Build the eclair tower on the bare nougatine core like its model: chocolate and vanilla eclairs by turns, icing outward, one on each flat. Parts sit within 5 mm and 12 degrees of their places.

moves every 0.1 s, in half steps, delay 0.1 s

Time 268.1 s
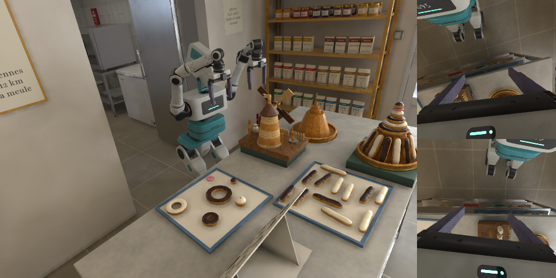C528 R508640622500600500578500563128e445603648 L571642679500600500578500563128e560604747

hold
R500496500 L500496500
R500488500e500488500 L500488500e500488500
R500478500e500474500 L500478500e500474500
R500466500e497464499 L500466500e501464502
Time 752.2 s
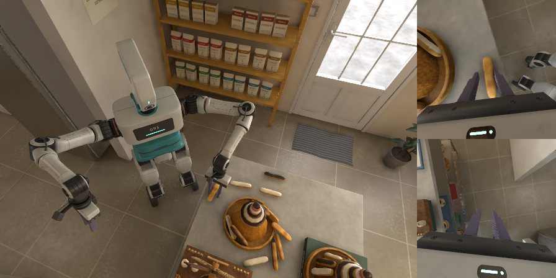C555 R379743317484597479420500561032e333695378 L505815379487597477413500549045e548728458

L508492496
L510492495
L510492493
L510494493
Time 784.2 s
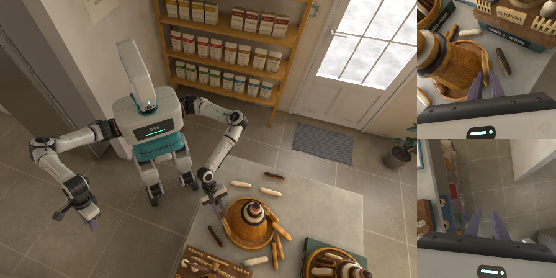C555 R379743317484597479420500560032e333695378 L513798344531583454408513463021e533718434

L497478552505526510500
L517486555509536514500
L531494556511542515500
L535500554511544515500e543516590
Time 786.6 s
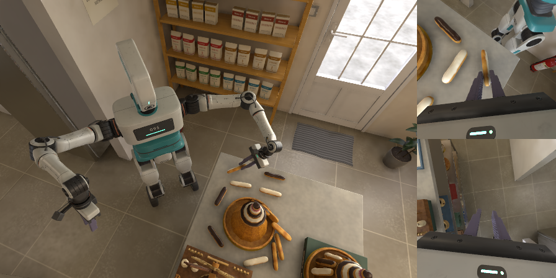C555 R379743317484597479420500560032e334695378 L546811420445584503465474590021e553737485

L500524504
L500520506
L500512504
hold
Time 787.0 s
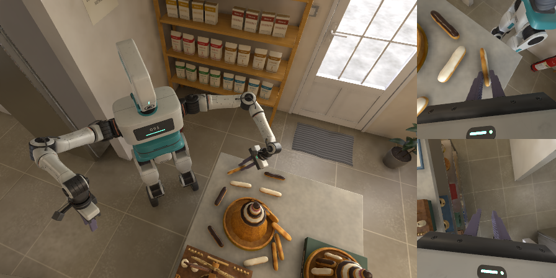C555 R379743317484597479420500560032e334695378 L546814421445584503464474590021e553738485

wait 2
L500500500500500500510
hold
L500502500
hold
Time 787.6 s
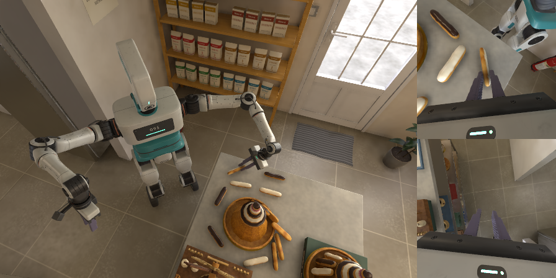C555 R379743317484597479420500560032e334695378 L546815421445584503464474590031e553738485

hold
hold
hold
hold
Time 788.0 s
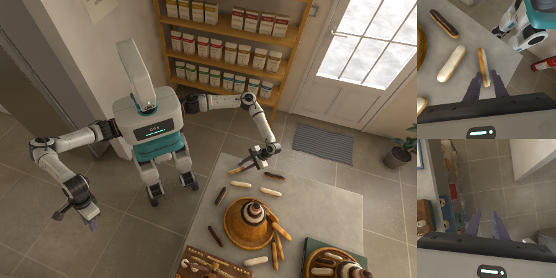C555 R379743317484597479420500560032e334695378 L546815421445584503464474590031e553738485

L498498500500500500512
L498496500
hold
hold
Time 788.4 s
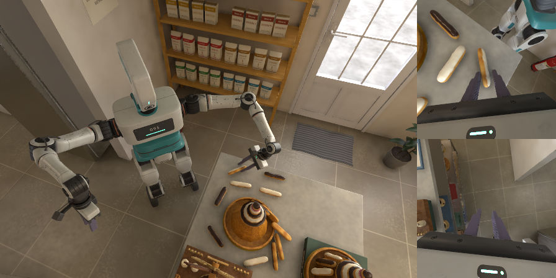C555 R379743317484597479420500560032e334695378 L546814421445584503464474590043e553738485

hold
hold
hold
hold
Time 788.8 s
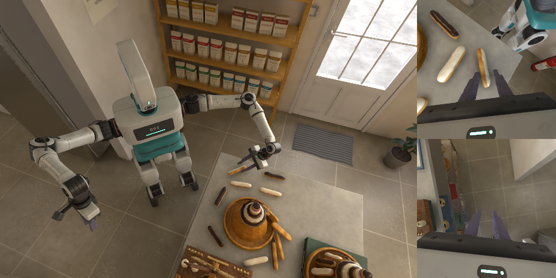C555 R379743317484597479420500560032e334695378 L546814421445584503464474590043e553738485

hold
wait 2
L500498500
L500498498498500498500
L492502492493500488500
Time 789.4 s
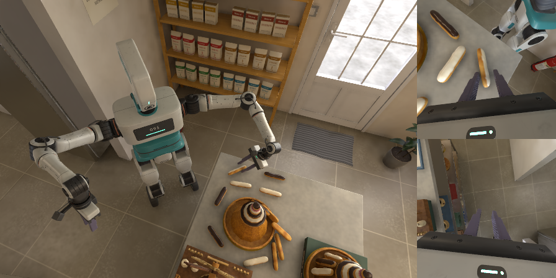C555 R379743317484597479420500560032e334695378 L546814421445584503464474590043e553738486

L481508487489500477500
L477508483489498473500
L477508483489498473500
L479508481486496471500
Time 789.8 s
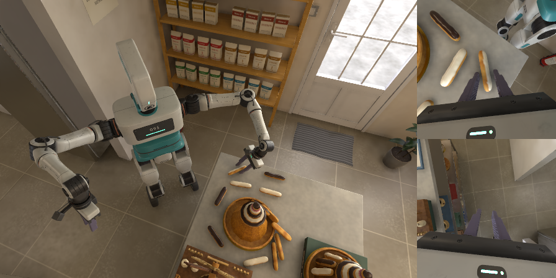C555 R379743317484597479420500561032e334695378 L542816418460592496461487591043e552738493

L481506483489496473500
L489504487493498484500
L497502490
L504500492
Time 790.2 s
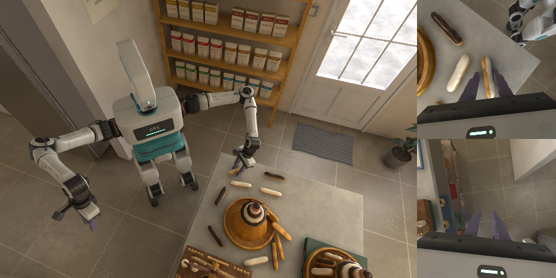C555 R379743317484597479420500561032e334695378 L539817415475596489458500591043e551738496

L505496490
L503494490
L504494492
L504494494
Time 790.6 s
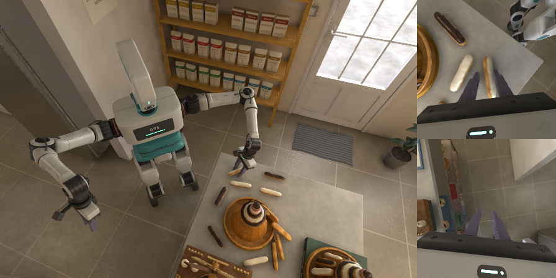C555 R379743317484597479420500560032e334695378 L540816413475596489458500591043e552737494

L504492494
L504494492
L504494492
L502492496
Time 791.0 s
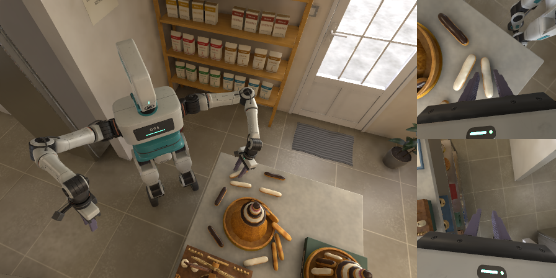C555 R379743317484597479420500560032e334695378 L540815411475596489458500591043e552737492

L502484500
L500470502
L498460504
L498460504
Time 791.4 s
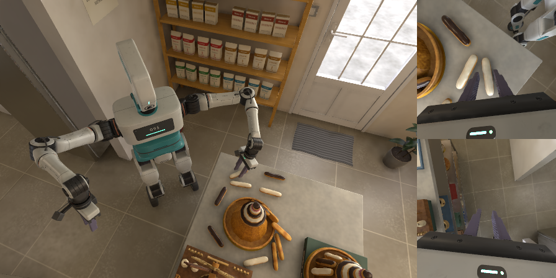C555 R379743317484597479420500561032e334695378 L541810411475596489458500591043e552736494

L498470502
L498484500
L500494500
hold
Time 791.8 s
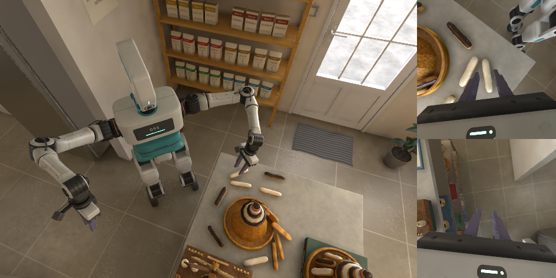C555 R379743317484597479420500561032e334695378 L540804412475596489458500591043e552736494

hold
hold
L500486500
L496468502
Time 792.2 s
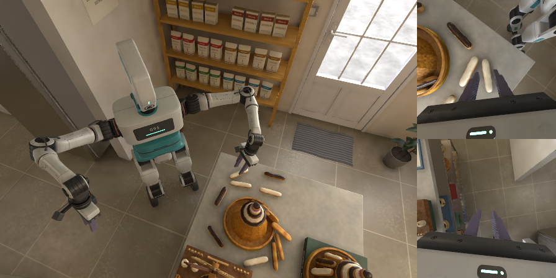C555 R379743317484597479420500560032e334695378 L540803412475596489458500591043e552736494

L484450507500504498500
L467442514502508498493
L441442525506516496500
L420444536506524494500e498482500
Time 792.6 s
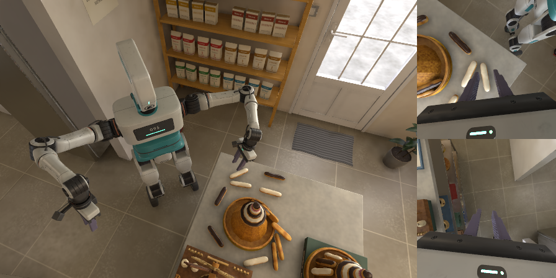C555 R379743317484597479420500561032e334695378 L533791415476597492464499593043e551734495

L414440540504524492500
L416436540502520494500
L414442542502516496500
L412448545500514496500
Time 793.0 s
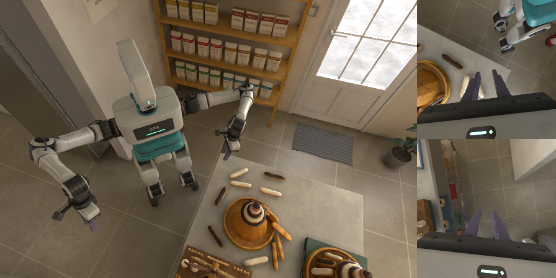C555 R379743317484597479420500561032e333695378 L515778424482598496478500598036e551731495

L420450540500510498500
L434452533502508500500
L457456522
L477460511
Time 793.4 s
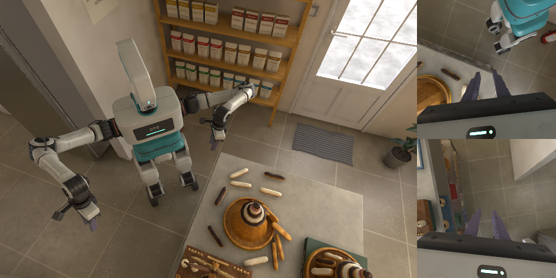C555 R379743317484597479420500561032e333695378 L501768431484599497484500599036e551726493

L488476505500502502500
L496492500
hold
L500500500
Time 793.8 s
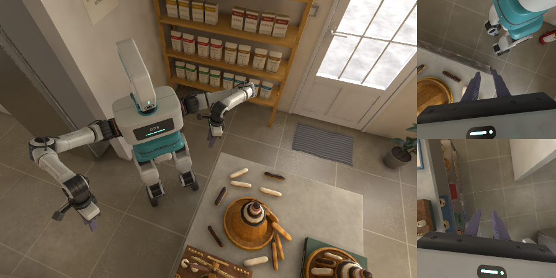C555 R379743317484597479420500560032e333695378 L500765432483599497485500599036e551725492

Le498496504 B501500499
L500500500 B505500492
B514500479
B524499464
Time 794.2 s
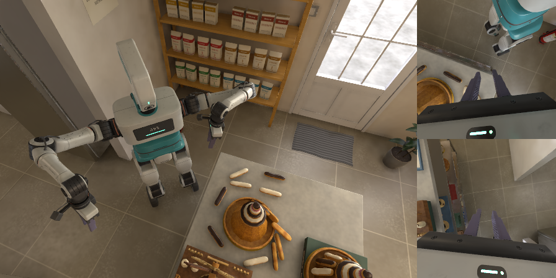C555 R376743317484597479422500563032e332695378 L499765428483599497488501599036e552724486

R498504496 B533498450
L500500494 B540498440
B544498433
B546497429
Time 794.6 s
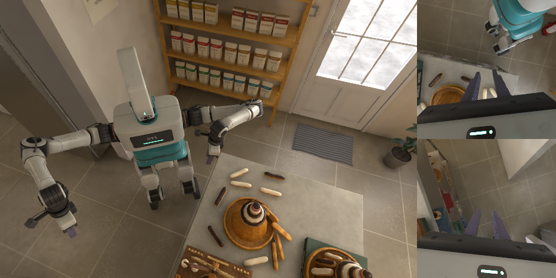C555 R355743310481597483434500575032e322695378 L496765397483599501505500600036e558724446

R498500500 B547497429
L498500500 B545497432
B540497439
B533498449
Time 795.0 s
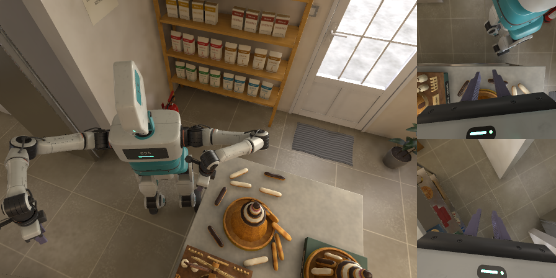C555 R329743306478597487451500587032e311695381 L485765363483598505526500597036e556724398

R502500502 B525499461
B516500475
L502500504 B506500489
R504496500 B498500496
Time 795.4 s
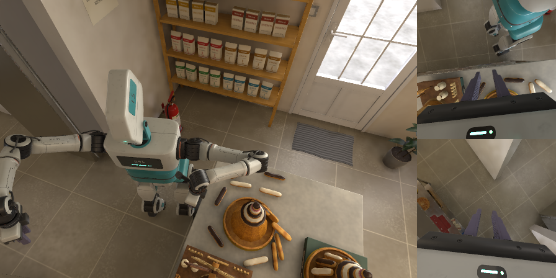C555 R318744307477597489459500591032e307695382 L478765350484599506534500594036e552724379

R502496502 B493500494
B489500488
B484500483
B479500477
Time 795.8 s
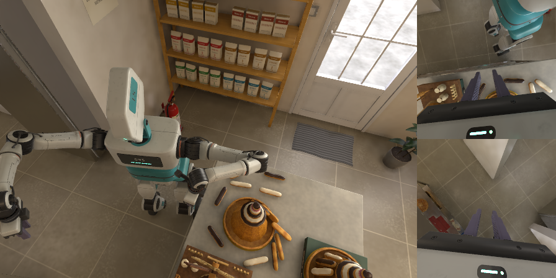C555 R315743315476597490461500592032e306695390 L477765353484598506537500593036e551724380

B475501472
B471501467
R500500502 B467501463
R498500502 B462502458
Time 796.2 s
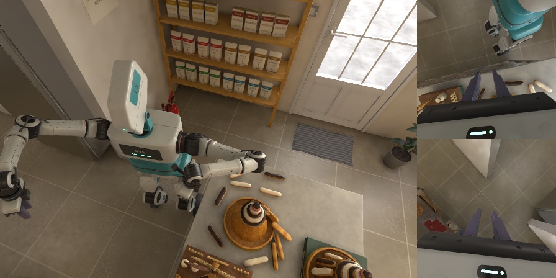C555 R307743338475597492471500596032e305695414 L471765361485598508545500589036e548724380

B458502454
B454502450
L500500500 B451502446
R500500502 B448503442
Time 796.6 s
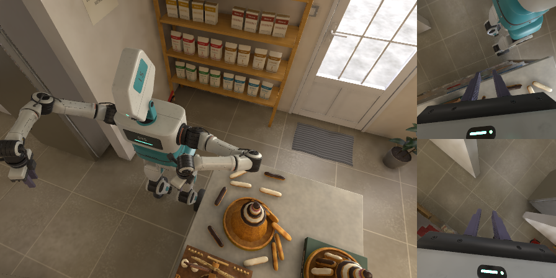C555 R298743376474597496485500599032e308695452 L464765373486599510558500581036e543724381

B444503438
B441504435
B438504432
L500500500 B436504429
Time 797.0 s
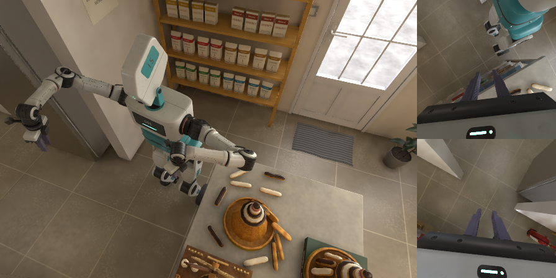C555 R296743427474597501505500600032e321695499 L458765391488599513573500568036e537724383

B434505426
B432505424
R502498502 B430505422
B428505421
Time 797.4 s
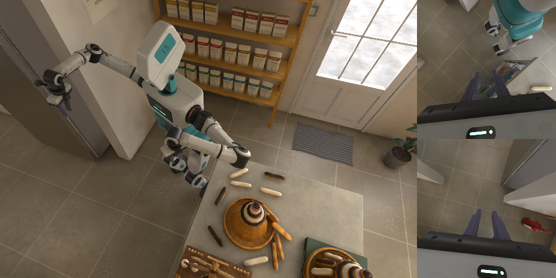C555 R306743485475597507528500596032e346696549 L456765413492599515587500550036e530724387

B427505419
B426506418
B426506418
B426506418
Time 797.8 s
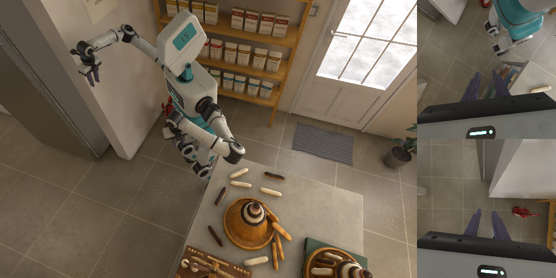C555 R332743543478597513551500586032e387696596 L459765436496599517596500527036e525724393

B426506417
L500500500 B426506417
B426505418
B427505419
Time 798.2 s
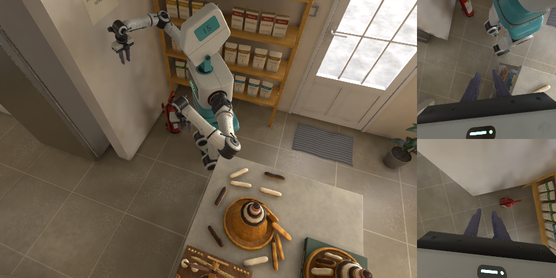C555 R371743594482597518571500571032e438696631 L468765459500599517600500502036e521724400

B428505421
B430505422
B431505424
B433505426
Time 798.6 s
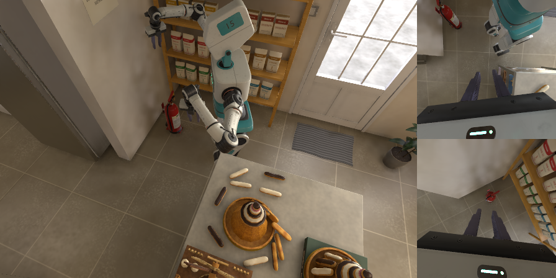C555 R420743631486597522585500552032e493696652 L481765477504599517598500478036e519724407

B435504429
R498500498 L500500498 B438504431
B441504434
B444503438
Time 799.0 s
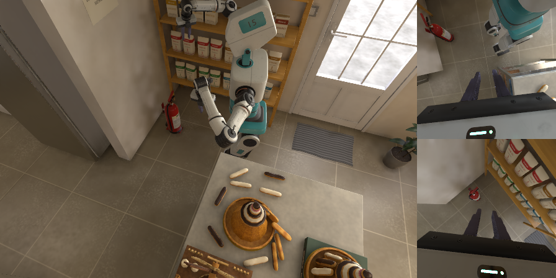C555 R469743654491597524594500533032e545696658 L497765490507599515591500458036e519724414

B447503441
B451502445
B454502449
R498500498 B458502453
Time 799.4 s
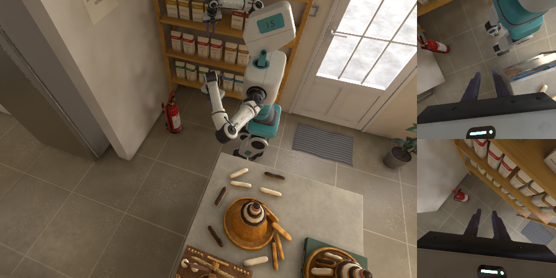C555 R511743664495597525599500516032e586696656 L511765498510599514582500443036e519724420

L500500498 B461502457
B466501462
B470501467
B474500472
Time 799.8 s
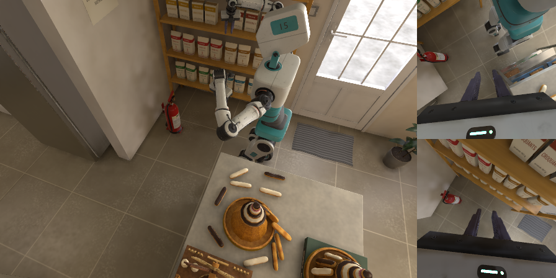C555 R541743667498597526600500505032e615695650 L521765502511599513575500434036e520724423

B479500476
R498500500 B483500481
B488500487
R496500498 B493500492
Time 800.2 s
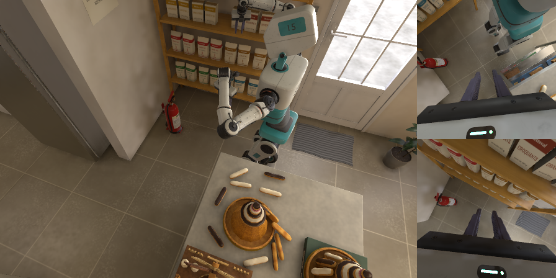C555 R556743667500597526600500499032e629695645 L527765504512599512571500429036e521724425

B497500497
B494500501
B484500505
B472500508
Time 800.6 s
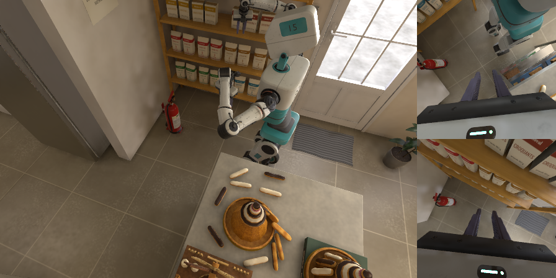C555 R558744666501597526600500499032e632695643 L529765502512598512571500429036e524724423

L506498496 B461500510
B452500513
B445499515
B440499517
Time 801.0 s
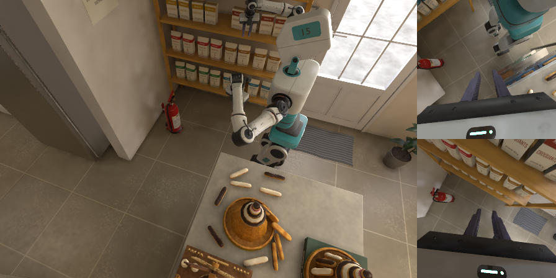C555 R570743653500597526600500502032e644695634 L547765489512598513573500432036e545724410

R502500500 B436499517
B434499518
B435499518
L500500500 B437499518
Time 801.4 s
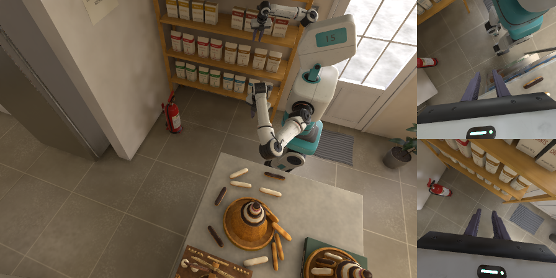C555 R588743636498597526600500508032e663695621 L575765471511598514577500436036e577724392

B441499516
B448499515
B456499512
B465499510
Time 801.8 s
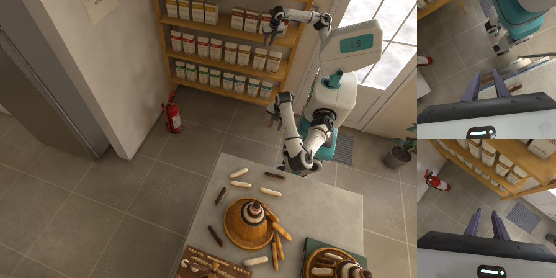C555 R604743623497597526599500512032e679695612 L598765457510599514580501440036e603724378

B475500507
B486500504
B497500503
B504500508
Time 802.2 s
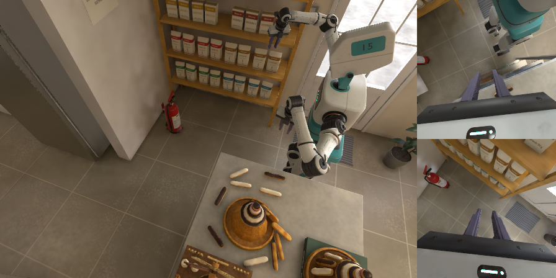C555 R609743619496597526599500514032e684695609 L605765453510599514581501441036e611724374

B507500517
B510501528
R500498496 B513501537
B516501546
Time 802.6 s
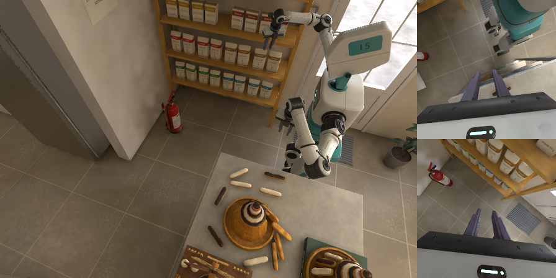C555 R594743614494597525598500522032e670695609 L603765448509599515585500447036e616724370

R496502500 L498500498 B518501554
R498500500 L500500498 B521501561
B523501567
R498500498 B525501572
